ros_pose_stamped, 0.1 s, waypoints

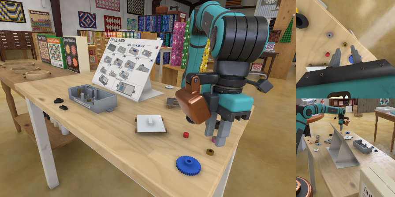R 828 353 54, 0 -1 -100, 64 77 0, 32. Base. Camera 1200 398 277, -78 -52 -36, -56 82 4
pose: {position: {x: 0.8282, y: 0.3530, z: 0.0543}, orientation: {x: 0.343, y: 0.939, z: -0.003, w: 0.000}}
gripper: {position: 0.0318}
base: {forward: 0.0000, left: 0.0000, turn_left: 0.000}

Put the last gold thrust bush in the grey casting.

pose: {position: {x: 0.8284, y: 0.3562, z: 0.0450}, orientation: {x: 0.343, y: 0.939, z: 0.001, w: -0.002}}
base: {forward: -0.0001, left: 0.0000, turn_left: 0.000}
